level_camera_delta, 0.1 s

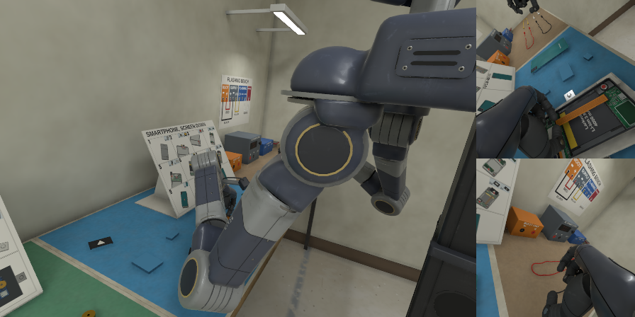R 215 314 1030, -15 94 30, -29 -33 90, 22, tips 17 21 106, 17 72 108, 6 44 75, -10 40 66, -21 39 60. L -5 417 731, 0 100 0, -42 0 -91, 2, tips 17 -34 107, 19 -56 108, 6 -44 64, -10 -43 57, -22 -41 52. Base. Camera 434, 2 28 96, 100 -8 0

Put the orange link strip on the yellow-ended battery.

R500500500500500500500t500500500i500500500m500500500r500500500l500500500 L499502500501497501498t500497498i501505497m500500500r500501500l500500500 B500500500
